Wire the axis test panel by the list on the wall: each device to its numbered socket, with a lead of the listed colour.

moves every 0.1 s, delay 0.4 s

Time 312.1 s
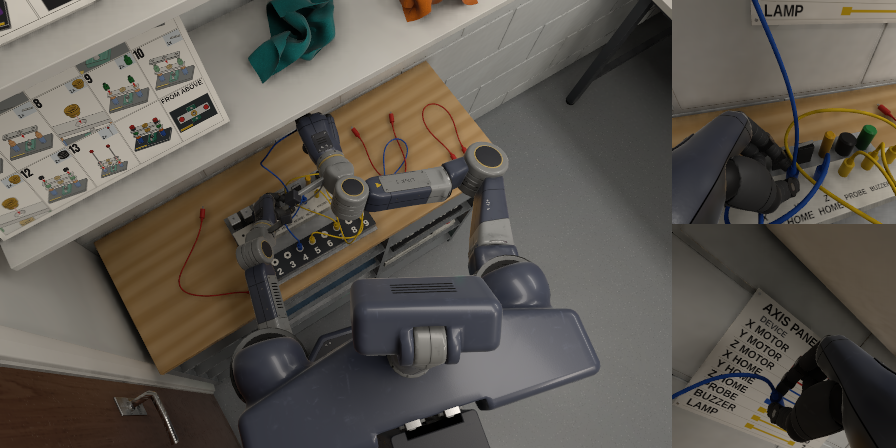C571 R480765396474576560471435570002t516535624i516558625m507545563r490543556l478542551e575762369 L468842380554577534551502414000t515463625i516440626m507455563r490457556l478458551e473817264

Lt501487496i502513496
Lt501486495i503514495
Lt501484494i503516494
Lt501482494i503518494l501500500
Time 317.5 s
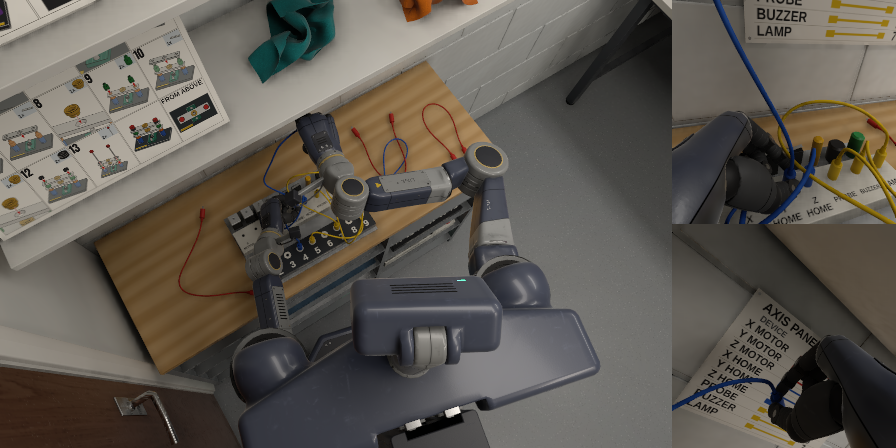C571 R480765396474576560471435570002t515535624i516558625m507545563r490543556l478542551e575762369 L472842380552571547550519416001t515465625i516440626m507456574r490460566l479461559e473816257

Lt502480493m500500497r500500497l500500498
hold
Lm500500497r500499497l500500498
L500498501496500498500
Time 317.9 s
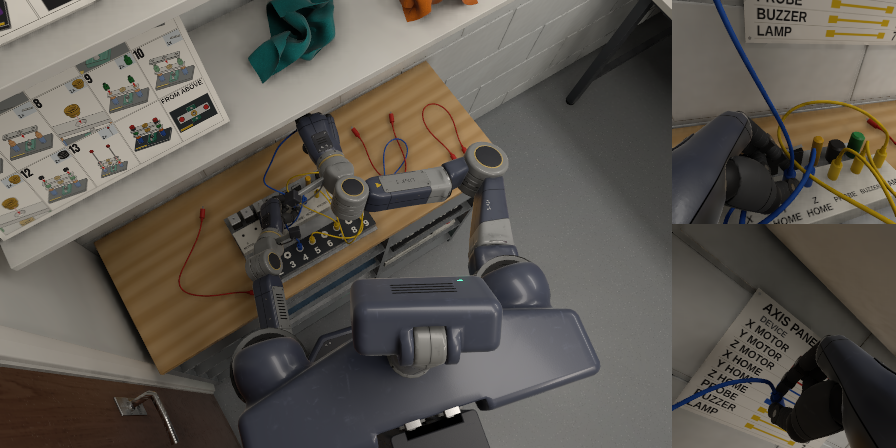C571 R480765396474576560471435570002t515535624i516558625m507545563r490543556l478542551e575762369 L472842380552571547550519416001t515464625i516441626m507456570r490460562l479461555e473816257

L499497503492500496500m500500497l500499499
L498496503490500496500r499499498l500499499
L497496502491500496500
L494497499494500497500
L492498496498500499500m500499499r500498499l500499499
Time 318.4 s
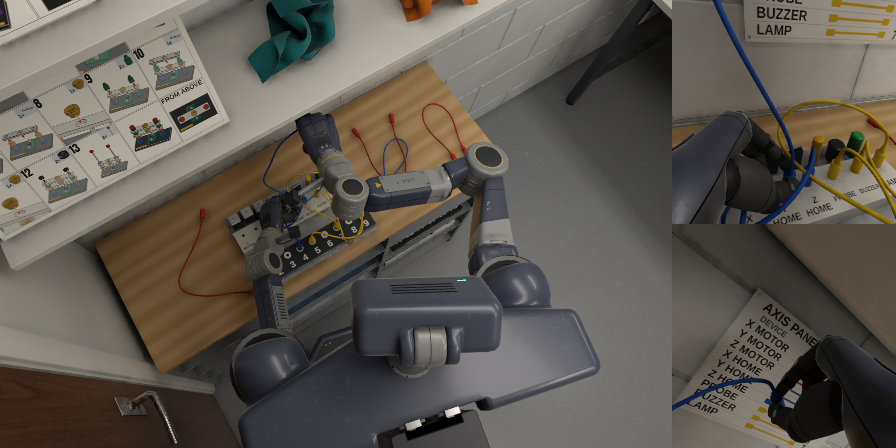C571 R480765396474576560471435570002t515535624i516558625m507545563r490543556l478542551e575762369 L472842381553572545551516415000t515464625i516441626m507456565r490459558l479461552e473816258

L495499496
hold
hold
hold
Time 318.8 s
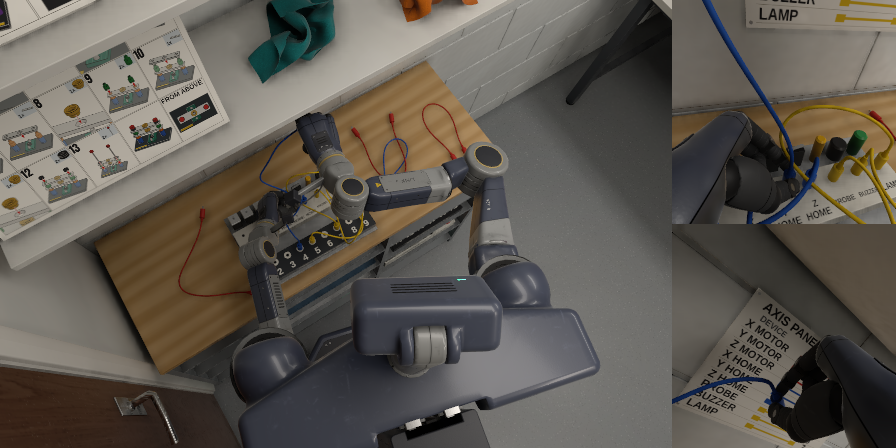C571 R480766397474576560471435570002t515535624i516558625m507545563r490543556l478542551e575762369 L470841381557573536551503414001t515464625i516441626m507456564r490458556l479460551e473817265

Rt503516495
hold
hold
hold
hold
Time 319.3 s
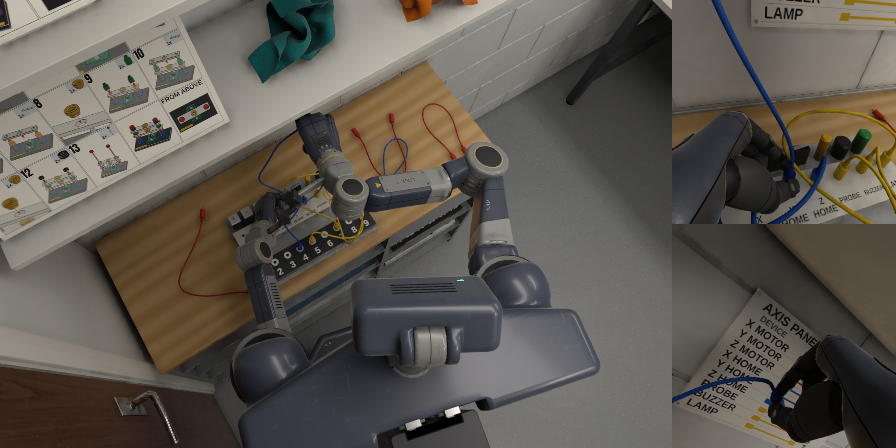C571 R480765396474576560471435570002t515535624i516558625m507545563r490543556l478542551e575762369 L469841381557574536551503414001t515464625i516441626m507455563r490457556l478459551e473817264

L501501499
L501503499
L501504498
L500504498
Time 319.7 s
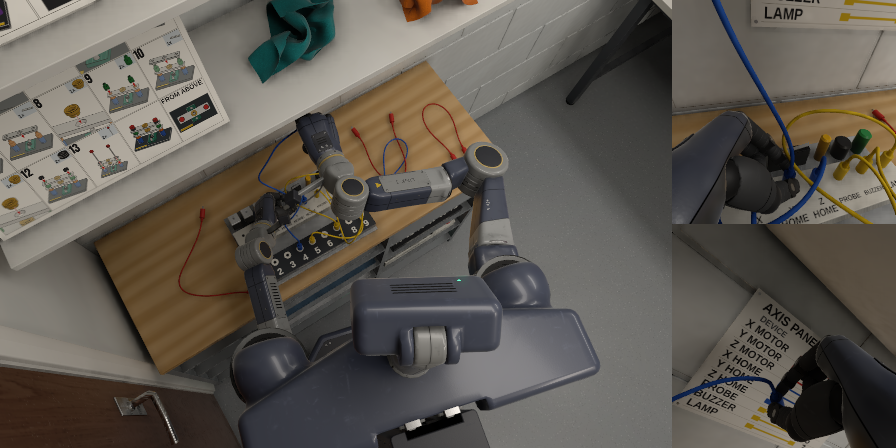C571 R480765396474576560471435570002t516535624i516558625m507545563r490543556l478542551e575762369 L469841381557573536551503414001t515464625i516441626m507455563r490457556l478459551e473817264

L500503499
hold
hold
hold
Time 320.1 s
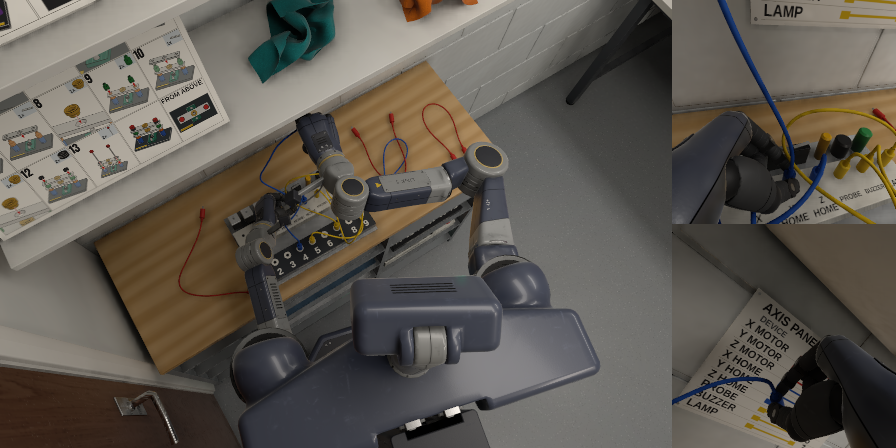C571 R480765396474576560471435570002t516535624i516558625m507545563r490543556l478542551e575762369 L469842380557573536551503414001t515464625i516441626m507455563r490457556l478459551e473817264

hold
L501503498
L501505497
hold
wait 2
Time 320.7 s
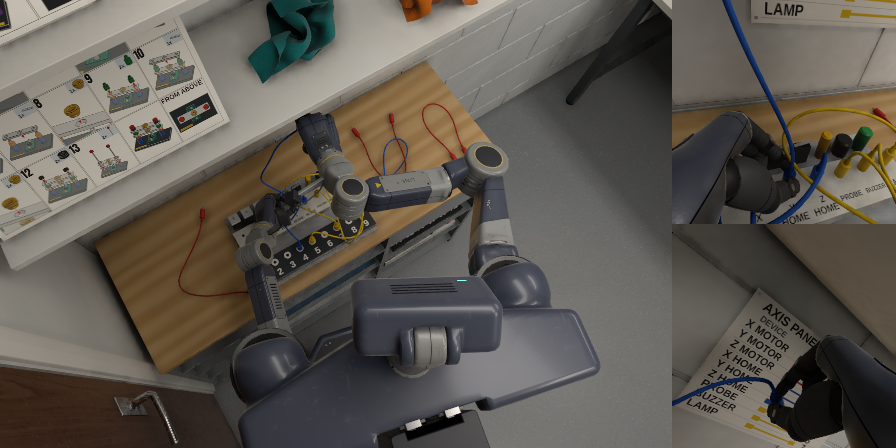C571 R480765396474576560471435570002t516535624i516558625m507545563r490543556l478542551e575762369 L469843381557573537551503414001t515464625i516441626m507455563r490457556l478459551e473817264

hold
L501507498t502477491i504522491
L501510497t503473488i505526488
L501512497t503472488i505527488
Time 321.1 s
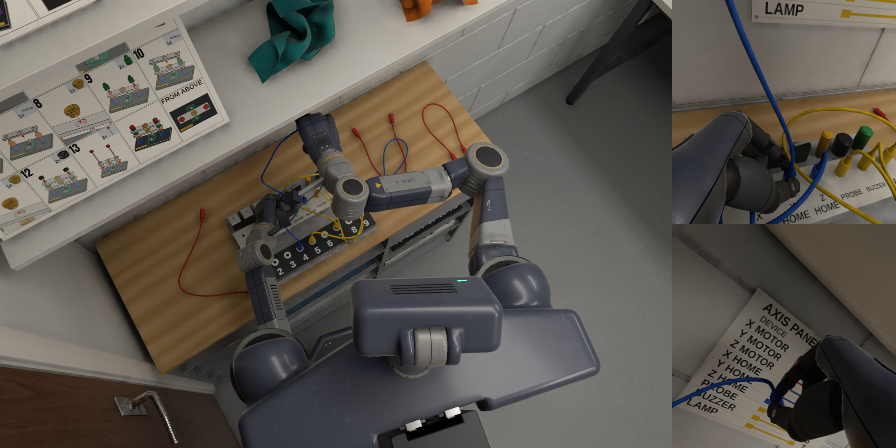C571 R480765396474576560471435570002t516535624i516558625m507545563r490543556l478542551e575762369 L469843380557573537551503414001t515464625i516441626m507455563r490457556l478459551e473816264

L501514497
L501513497
L501510497
L501505498
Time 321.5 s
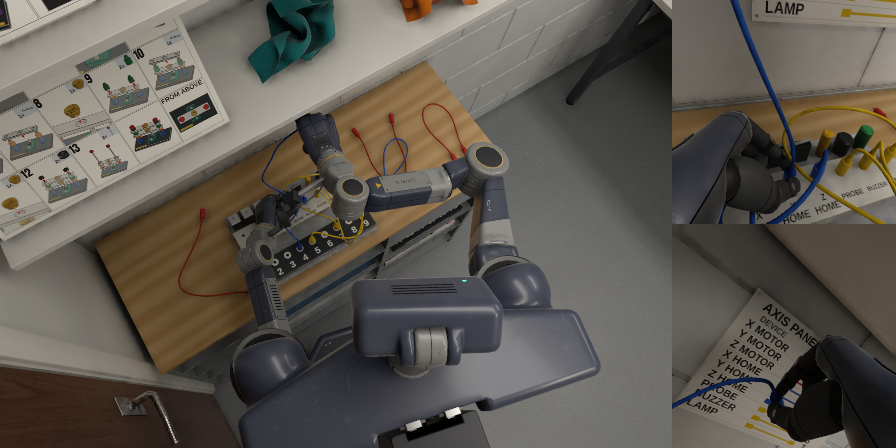C571 R480765396474576560471435570002t516535624i516558625m507545563r490543556l478542551e575762369 L469844380557573538551504414000t516463625i516441626m507455563r490457556l478459551e473816263

L501502499
L501501499
hold
L501502499
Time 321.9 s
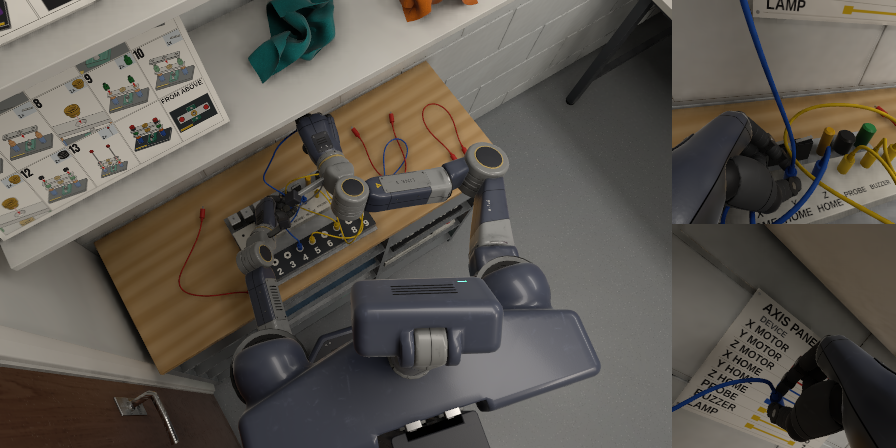C571 R480765396474576560471435570002t516535624i516558625m507545563r490543556l478542551e575762369 L469845380557573538551504414000t517463625i516441626m507455563r490457556l478459551e473816263

hold
hold
hold
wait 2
Lt501477490i504524489m500501501r500501501l500500501
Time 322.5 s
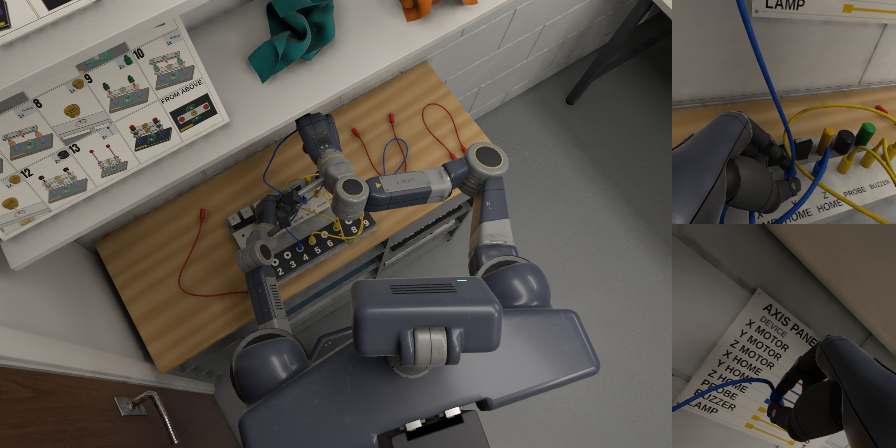C571 R480765396474576560471435570002t516535624i516558625m507545563r490543556l478542551e575762369 L469845380557573537551503414000t516463625i516441626m507455563r490457556l478459550e473817264

Lt500490495i502511495m500502504r500502504
Lt499504499i500498499m499500506r500503508l501502505
Lt499508500i499494500m499501509r500501506l501502508
Lt498509500i498493500r500501503
Lm500500505r500500502
Lt499502500i499498500m500500502r500500502
R501499498 Lr500500502
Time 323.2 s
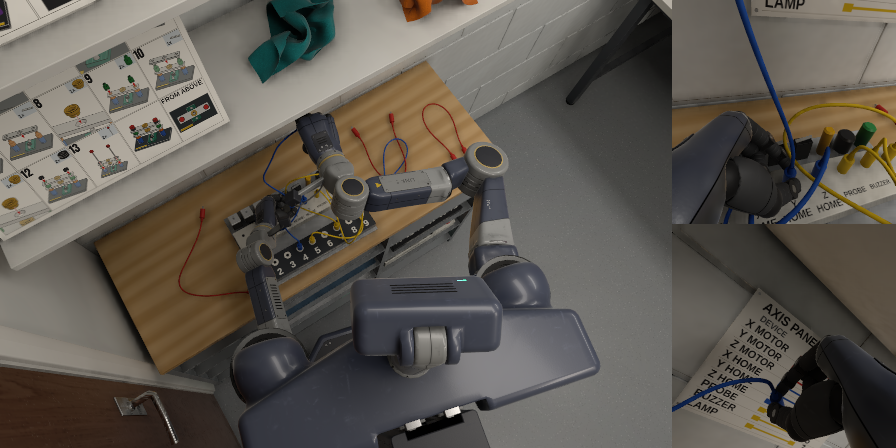C571 R480766397474576560471435570002t516535624i516558625m507545563r490543556l478542551e575762369 L469845380557573537551503414003t516465624i516439625m506456568r490460561l478460554e473817264

R508505492499502500500 L499497498i500501500r500500502
R520513482496505501500 L497494497
R526519477493509503500t501516494 L495492496
R525523478491513505500e498519494 L494490495
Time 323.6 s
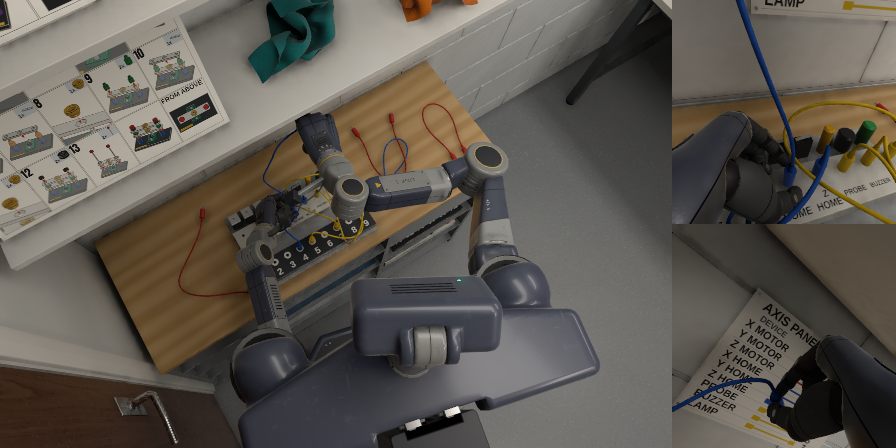C571 R480765396474576560471435570002t516535624i516558625m507545563r490543556l478542551e575762369 L469846380557574536551503414013t515473624i515433625m506456574r490460564l479461559e473817264

R521525481490514505500e494519493 L492488494500501500500
R518526484490514506500e493522490 L490487494500503500500
R515526486490515507500e493522490 L489484493500504499500
R514526487491515508500e493521489 L488483492500505499500
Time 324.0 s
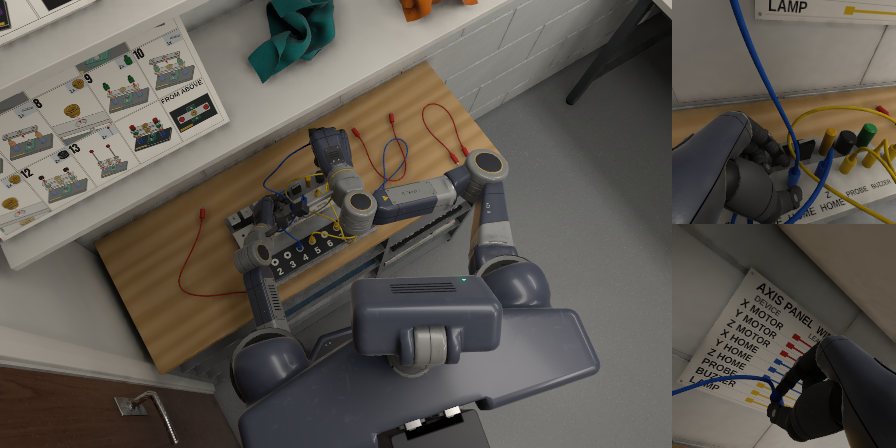C571 R488772389477579556480440577002t516535624i516558625m507545563r490543556l478542551e576767367 L467843379557573536551503414012t515472624i515434625m506457574r490460566l479461559e473817263

R512526489492515508500 L487481491501505499500
R511526490492514508500 L487481491500506499500
R508519493494511506500 L490486493500505499500
R504508497
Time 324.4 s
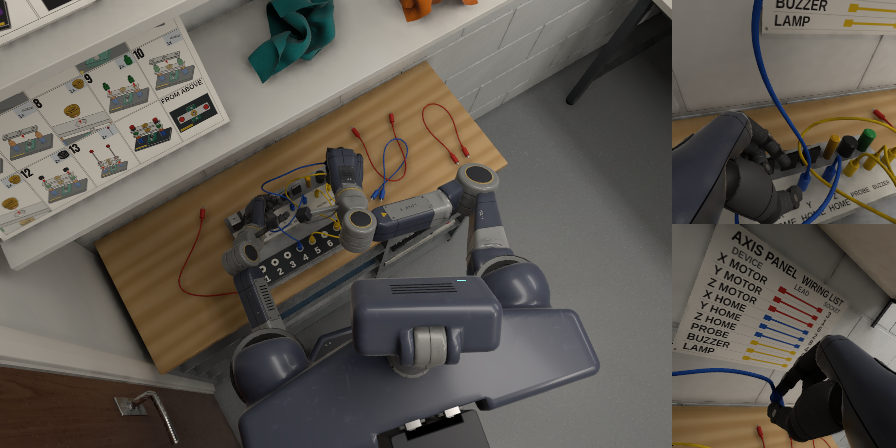C571 R496783383480585549503451587002t516535624i516558625m507545563r490543556l478542551e574776364 L463837376559573534547502412012t515472624i515434625m506457574r490460566l479461559e474817264

hold
R501499499500500500500
L501499499
hold
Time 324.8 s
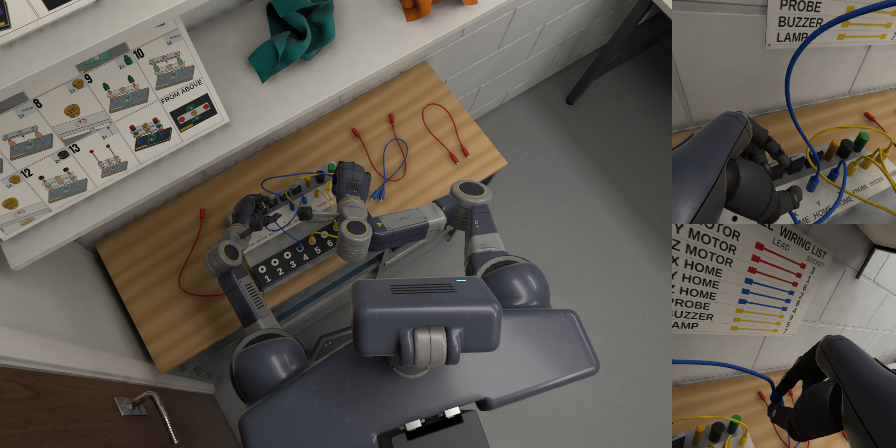C571 R500793379479587544524461589002t516535624i516558625m507545563r490543556l478542551e573785358 L458831373563572530541502409012t515472624i515434625m506457574r490460566l479461559e473817269

R501502499500501501500 L499497499
R504512496498506505500 L494491496500502499500
R507522494496512509500 L489484493500505498500
R508526493495514511500 L487481492500506498500
R508527492496514512500 L487481491499506499500
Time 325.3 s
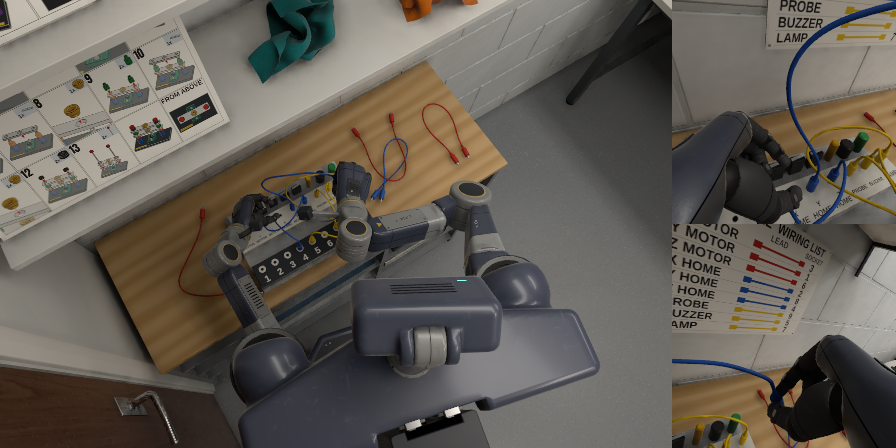C571 R500793379479587544524461589002t516535624i516558625m507545563r490543556l478542551e572785358 L458831373563572530541502409012t515472624i515434625m506457574r490460566l479461559e473817269

R509528492497515511500 L487481491499506499500
R509528492497515511500 L487480492500505499500
R509529492498514512500e506523470 L487480494500504499500
R509530492499514512500e507527460 L488481496500504499500
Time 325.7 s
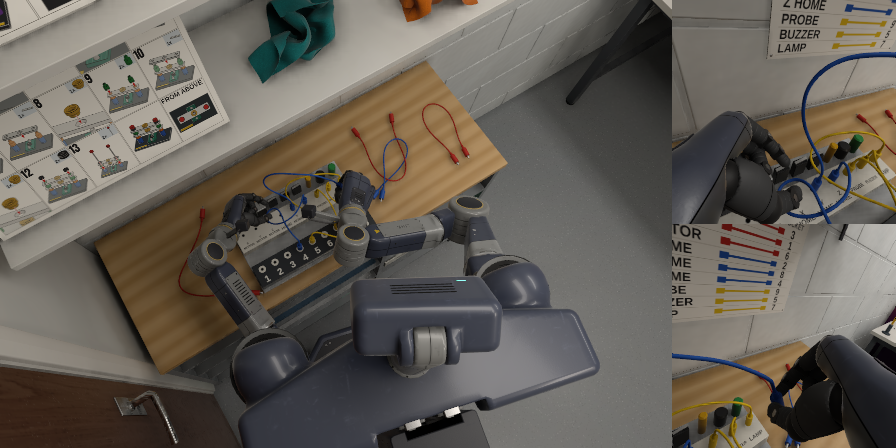C571 R502802377475587543544471585002t516535624i516558625m507545563r490543556l478542551e573792352 L454824371566571525535501406012t515472624i515434625m506457574r490460566l479461559e472816274

R509532492500514512500e506528451 L491483499
R508534492500514512500e504525447 L494486502
R507537494501514511500e502519453 L497492502
R504538495502513510500e501511466
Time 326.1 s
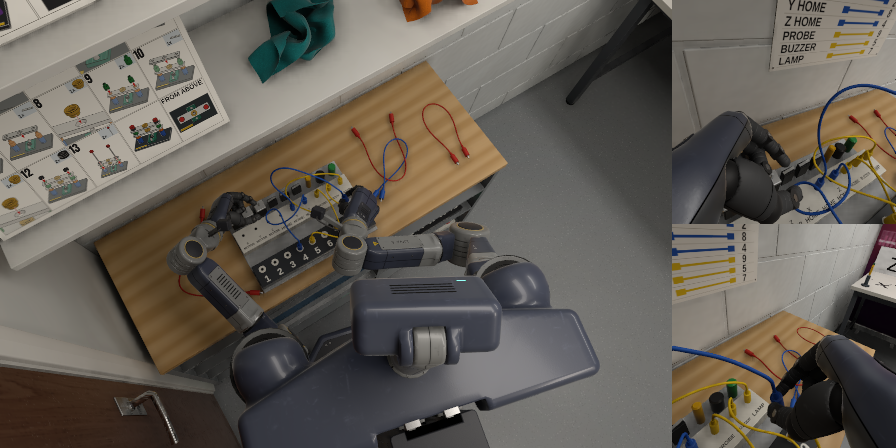C571 R506815374469583546565484574002t516535624i516558625m507545563r490543556l478542551e575803341 L448816368569570520528500404012t515472624i515434625m506457574r490460566l479461559e469815282

R502534497502508506500e502505479
R501527499501504503500e502502488
R501515499e501501495
hold
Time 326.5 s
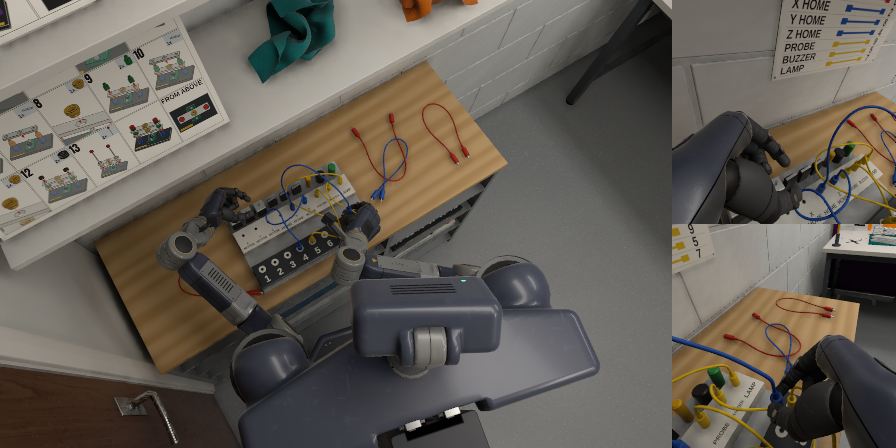C571 R509831372466578553581496558002t516535624i516558625m507545563r490543556l478542551e577813319 L445811368569569519527500404012t515472624i515434625m506457574r490460566l479461559e466813287

L501499499
hold
hold
hold
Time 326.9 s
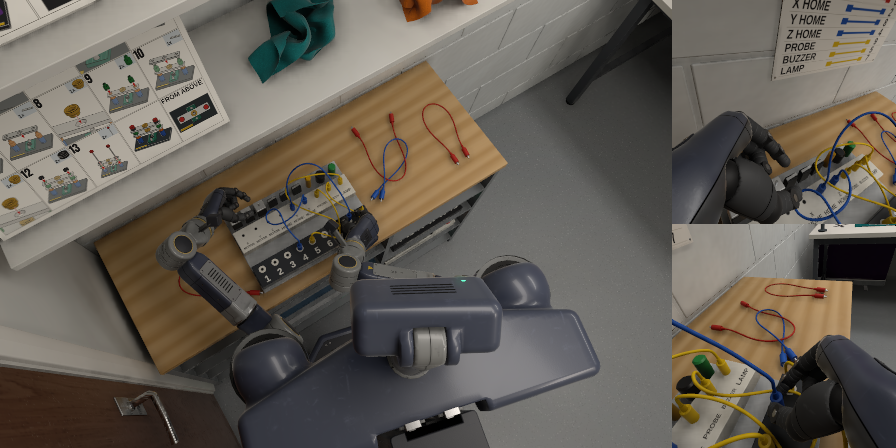C571 R509840371466575556585499553001t516535624i516558625m507545563r490543556l478542551e578815313 L445811368569569519527500404012t515472624i515434625m506457574r490460566l479461559e466813287

R501500500
R501503500501500502500t501518493i503482493
R501506500t501519493
R501507499
R501506499i503481493
R501506499
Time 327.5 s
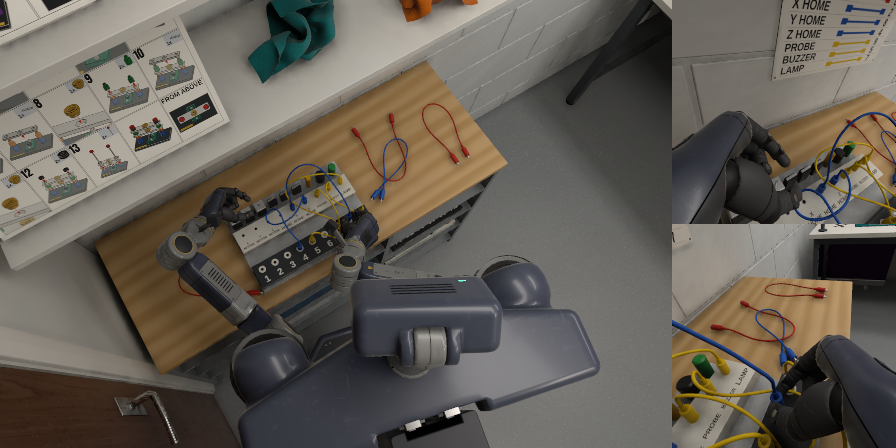C571 R509840371466575556585499553001t516535624i516558625m507545563r490543556l478542551e578815313 L445811368569569519527500404012t515472624i515434625m506457574r490460566l479461559e466813287

R501507498500500501500
R502506498
R501504498
hold
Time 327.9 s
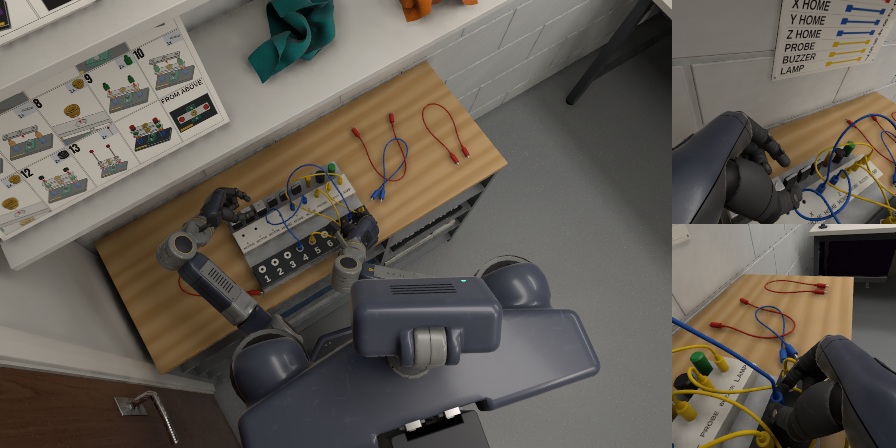C571 R509843371464574557585500553001t515536624i516558625m507545563r490543556l478542551e578815310 L445811368569569519527500404012t515472624i515434625m506457574r490460566l479461559e466813287

hold
hold
R501506498
R501509498t501524491i504477490
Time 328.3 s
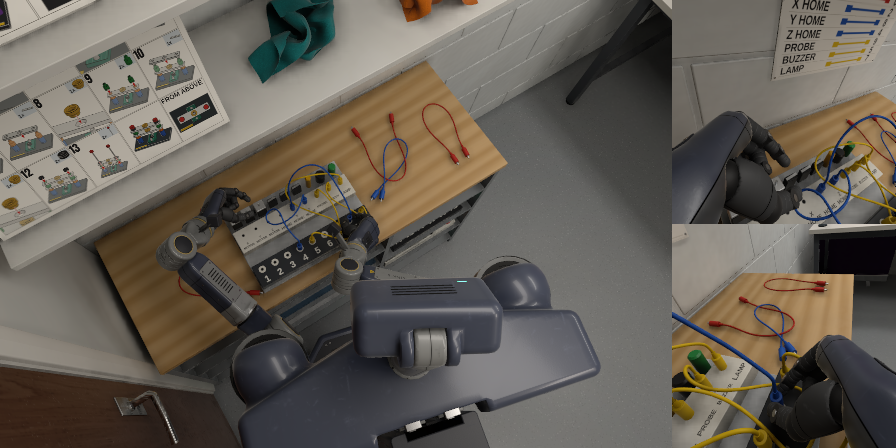C571 R509844371464574557585500553001t516535624i516558625m507545563r490543556l478542551e579815308 L445811368569569519527500404012t515472624i515434625m506457574r490460566l479461559e466813287

R501512497t502525490i505476489
R501513497
hold
R500507499
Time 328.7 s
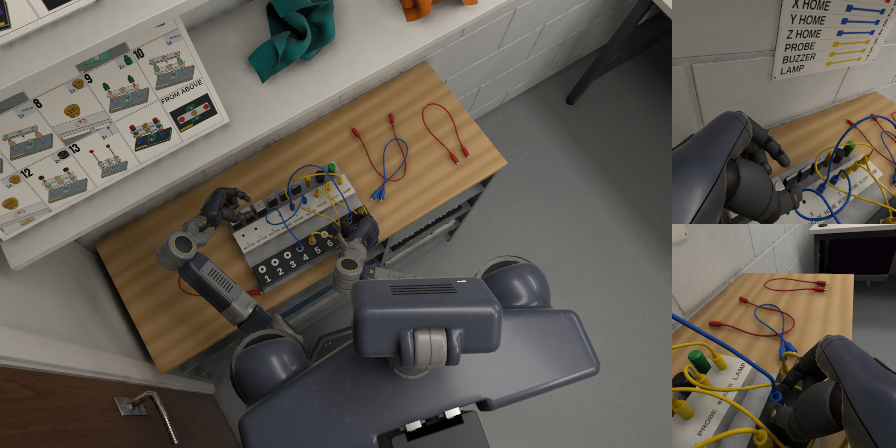C571 R509844371464573557585500553001t517535624i516558625m507545563r490543556l478542551e579815308 L445811368569569519527500404012t515472624i515434625m506457574r490460566l479461559e466813287

R499503500
R499500501
R499500501
hold
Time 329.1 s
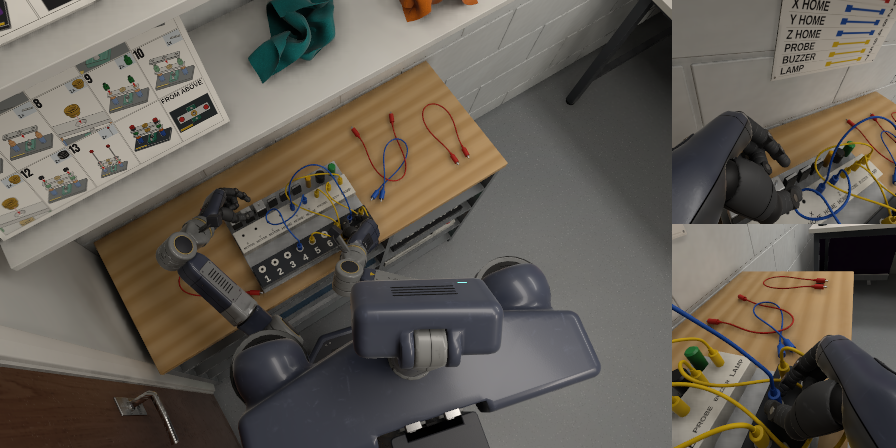C571 R509846371464573558585500553000t520536624i516558625m507545563r490543556l478542551e579816306 L445811368569569519527500404012t515472624i515434625m506457574r490460566l479461559e466813287

hold
hold
Rt498522491i504478490m500500501r500500501l500499501
Rt497510496i502489496m500500502r500500503l501498502
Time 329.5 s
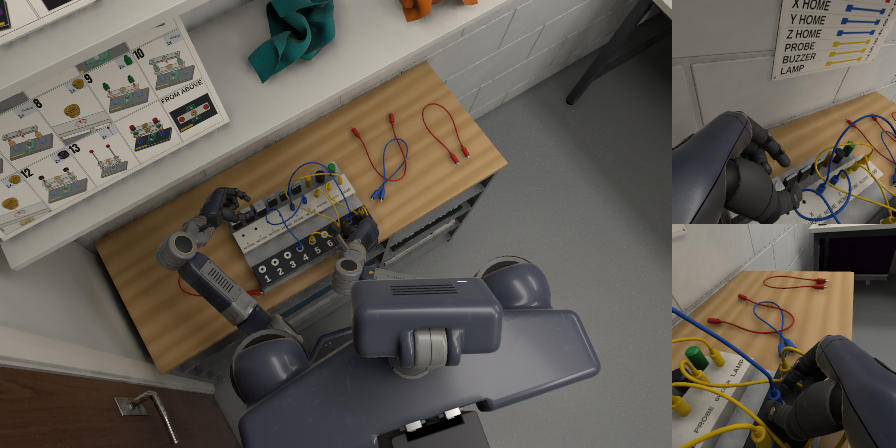C571 R509846371464574557585500553000t519536624i516558625m507545563r490543556l478542551e578816308 L445811368569569519527500404012t515472624i515434625m506457574r490460566l479461559e466813288

Rt496497499i500503499m500500506r500498507l501499505
Rt496492500i498507500m500499506r500498508l501498505
Rt496492500i498508500
Ri499507501m500500503r500499503l500500502
Rt499498500i499502500r500500502l500500502
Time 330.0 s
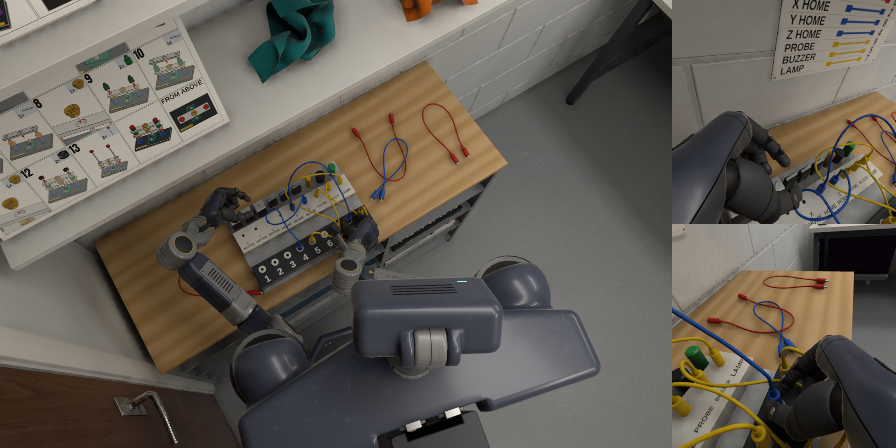C571 R509846371464574557585500553001t519536624i517558625m507545564r490543557l478541552e578815308 L445811368569569519527500404012t515472624i515434625m506457574r490460566l479461559e466813287

Rm500500502
R501497498i500499500m500500502r500500501l500500502
R503492496e502501497
R505486493m499500502l501500501e502501492
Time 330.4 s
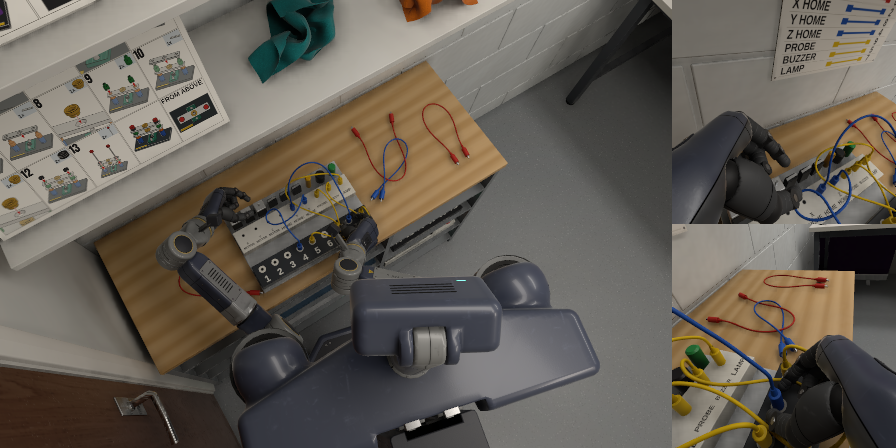C571 R509846371464574557585500553012t515528624i515566625m507544570r490541565l479539557e578815308 L445811368569569519527500404012t515472624i515434625m506457574r490460566l479461559e466813287

R506481491e501502487
R507475489i500499500e500502485
R508470488m500500501e500501487
R508469489
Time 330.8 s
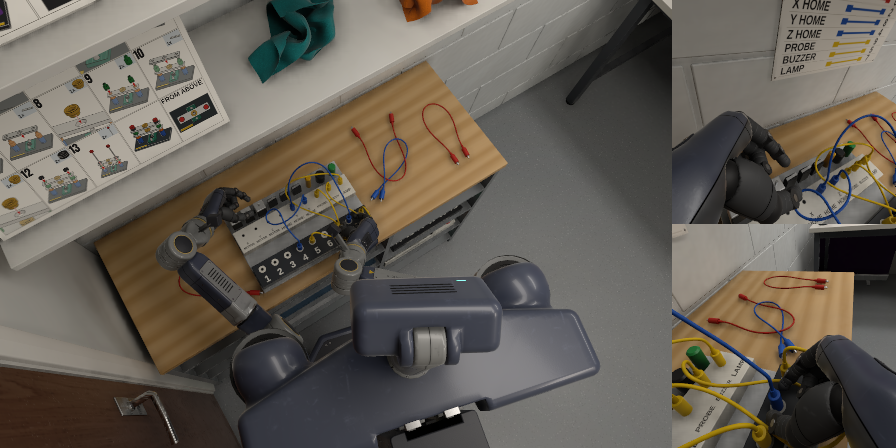C571 R509845371464574557584500554013t515528624i515566625m507544572r490540566l478540559e579816307 L445811368569569519527500404012t515472624i515434625m506457574r490460566l479461559e466813287

R507475491e494501477
R505478493e486501461
R504477494
R503480496
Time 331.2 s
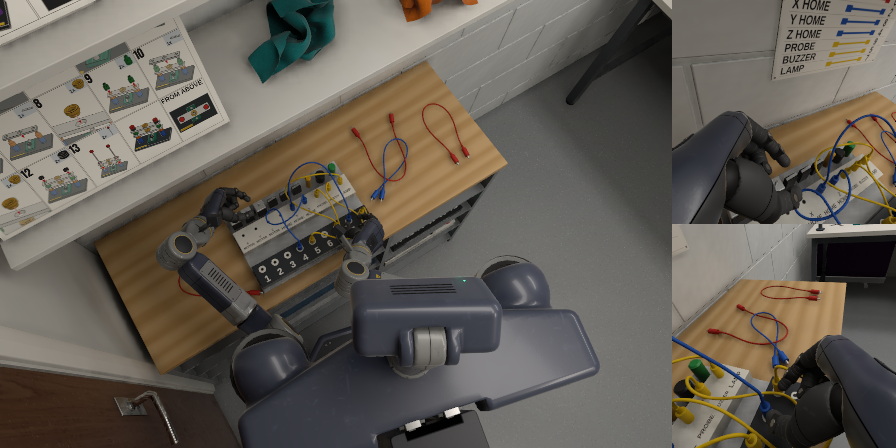C571 R512834366464574556584501554012t515528624i515566625m506544573r490540566l479539559e579816301 L445811368569569519527500404012t515472624i515434625m506457574r490460566l479461559e466813288

R501491497
R501498499501500500500
hold
hold
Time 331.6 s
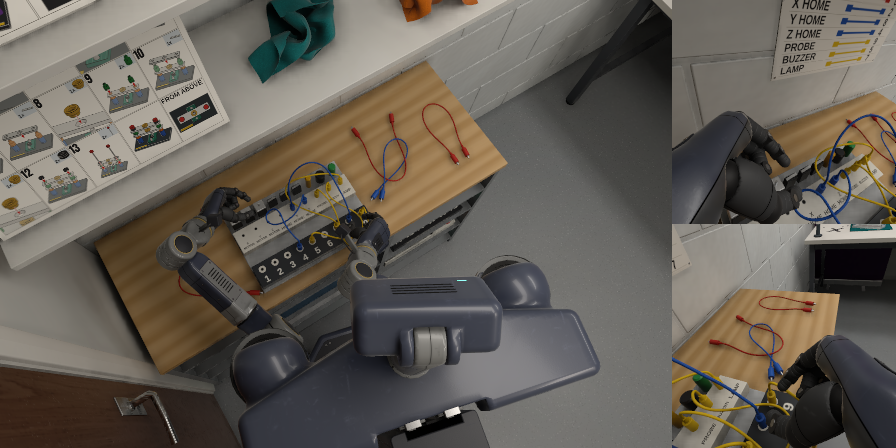C571 R514823363464574556585501553012t515528624i515565625m506544574r490540566l479539559e574816289 L445811368569569519527500404012t515472624i515434625m506457574r490460566l479461559e466813288

R505503505499497500500e521502539
R509504513498494499500e535499567
R512504517497492498500
R512504515496488497500
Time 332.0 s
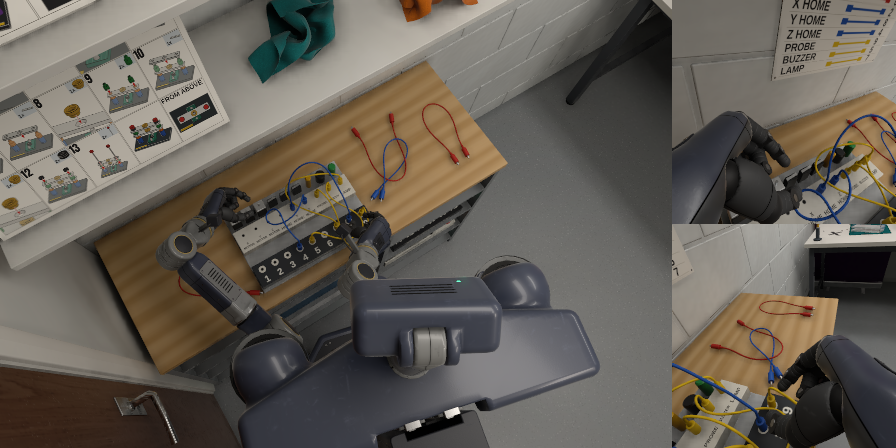C571 R514821363464574557584500553012t515528624i515565625m506544574r490540566l479539559e573816287 L445811368569569519527500404012t515472624i515434625m506457574r490460566l479461559e466813288

R511503512495484495500
R509502510494483494500
R507502509495483494500
R507502510496482495500
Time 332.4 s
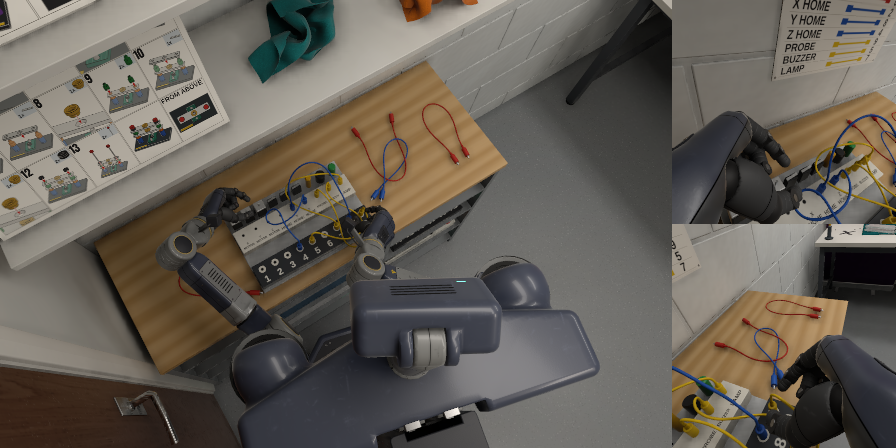C571 R517823367461576552580500560012t515528624i515565625m506544574r490540566l479539559e584815307 L445811368569569519527500404012t515472624i515434625m506457574r490460566l479461559e466813288

R507503510496482495500
R507502510496483494500
R506501509497483493500
R505501509497483493500
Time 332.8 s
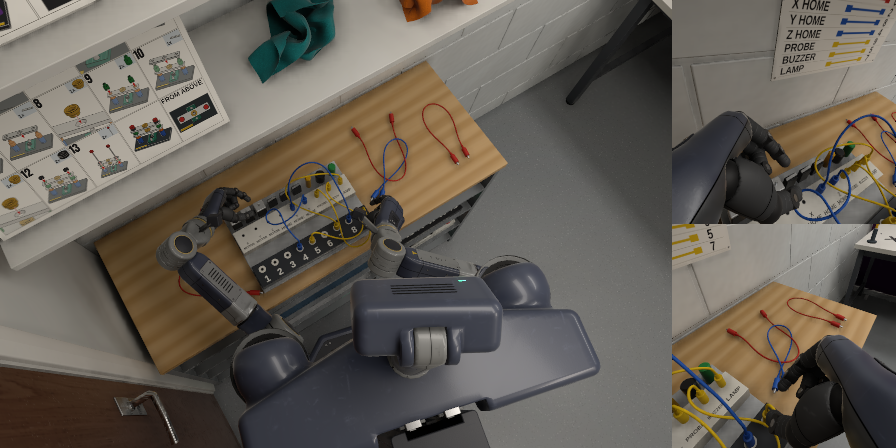C571 R520824372456582536563500577012t515528624i515565625m506544574r490540566l479539559e597809319 L445811368569569519527500404012t515472624i515434625m506457574r490460566l479461559e466813287

R505502509497483494500
R505502509498483494500
R505502508499483493500
R505502507499483493500e515476517
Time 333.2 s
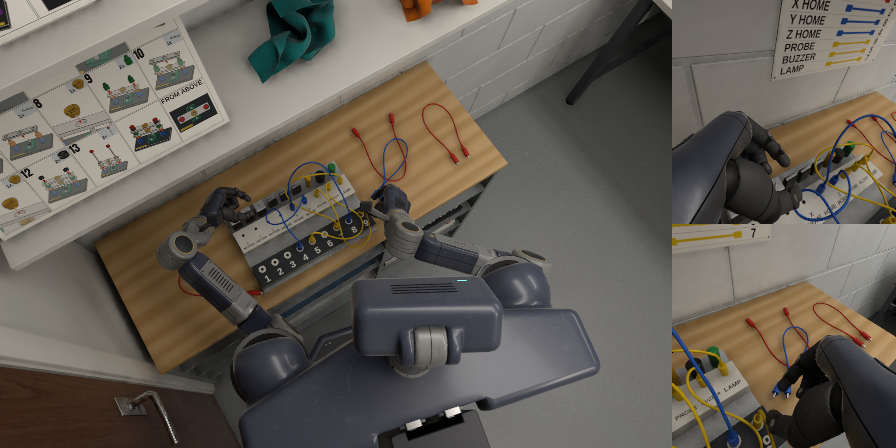C571 R523826376457588520541500591012t515528624i515565625m506544574r490540566l479539559e608802324 L445811368569569519527500404012t515472624i515434625m506457574r490460566l479461559e466813288

R504502507500483493500
R504502508500483493500
R504502507500483493500
R504503507501482493500
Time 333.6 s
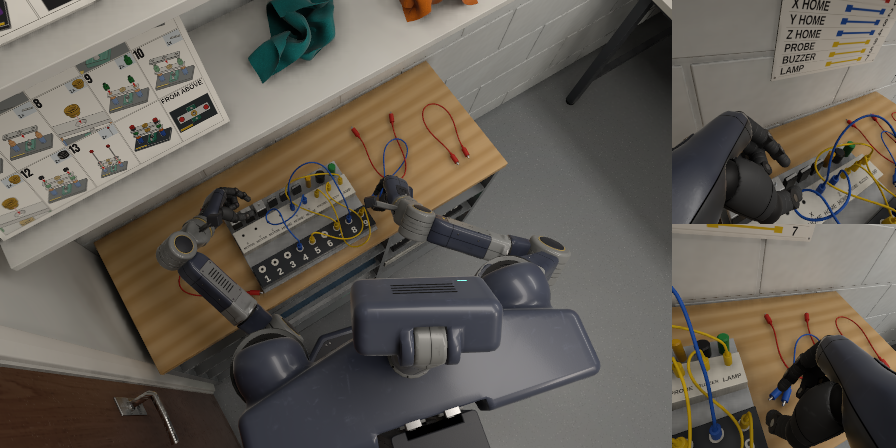C571 R525827379463593506516500599012t515528624i515565625m506544574r490540566l479539559e615794330 L445811368569569519527500404012t515472624i515434625m506457574r490460566l479461559e466813287

R503503507502482493500
R504503506502483493500e505475515
R504502506502483494500e504474514
R503502506503483494500e503476513
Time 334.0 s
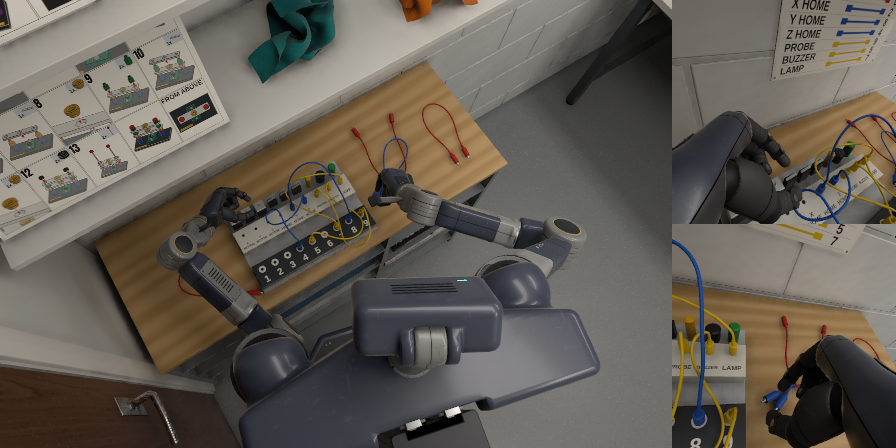C571 R527828383473596497490500599012t515528624i515565625m506544574r490540566l479539559e621783337 L445811368569569519527500404012t515472624i515434625m506457574r490460566l479461559e466813287

R504503506504483494500e501477512
R504504506504483494500
R504504506504483494500
R504504505504483494500
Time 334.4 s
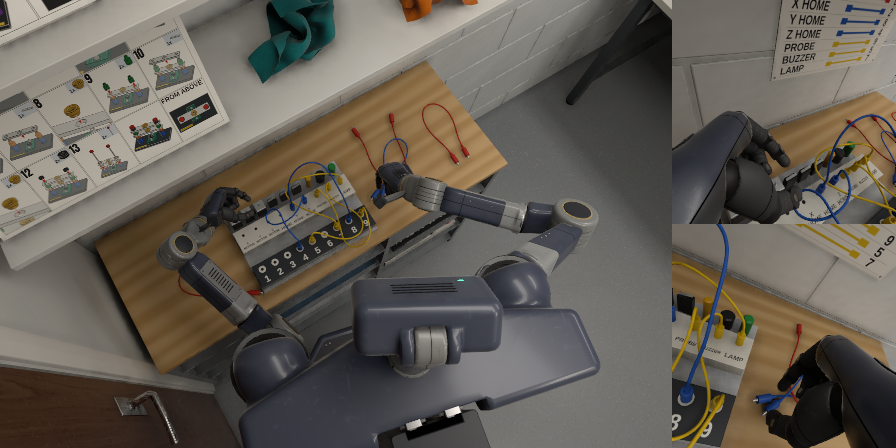C571 R529830386484599494464500593012t515528624i515565625m506544574r490540566l479539559e623773343 L445811368569570519527500404012t515472624i515434625m506457574r490460566l479461559e466813287

R504504505504483495500
R503505505505483495500
R503507504506483495500
R502508502506483496500
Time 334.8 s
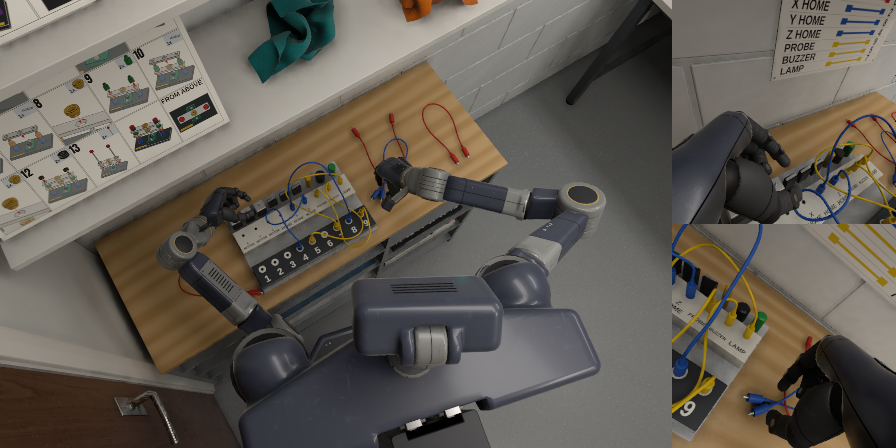C571 R531832389495600497441500581012t515528624i515565625m506544574r490540566l479539559e623763348 L445811368569570519527500404012t515472624i515434625m506457574r490460566l479461559e466813287

R501510500506483496500e493483510
R501511499506483496500
R500512498506483497500
R500513497506483498500
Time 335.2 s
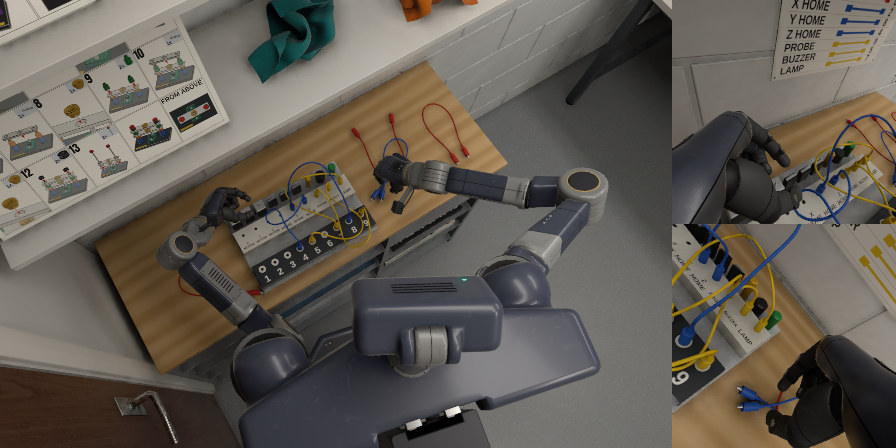C571 R533835392503600504422500563012t515528624i515565625m506544574r490540566l479539559e622755352 L445811368569570519527500404012t515472624i515434625m506457574r490460566l479461559e466813287

R500515497506484498500
R500519498505488498500
R500520498504492499500
R500512498502496500500
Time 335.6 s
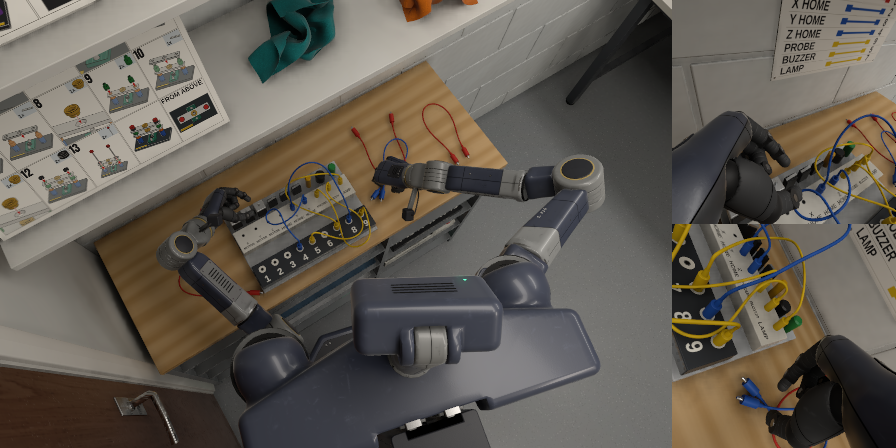C571 R534840392506599514409500540012t515528624i515565625m506544574r490540566l479539559e619749356 L445811368569570519527500404012t515472624i515434625m506457574r490460566l479461559e466813287

hold
hold
R500499499500500500500
R500500499
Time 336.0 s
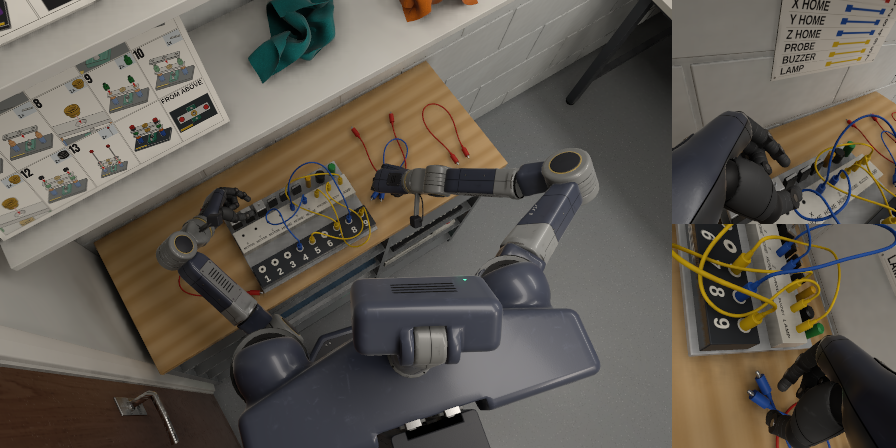C571 R534847392505597523403500523012t515528624i515565625m506544574r490540566l479539559e615749358 L445811368569570519527500404012t515472624i515434625m506457574r490460566l479461559e466813287

R500502499
R499509498
R499515498
R500516499501499500500
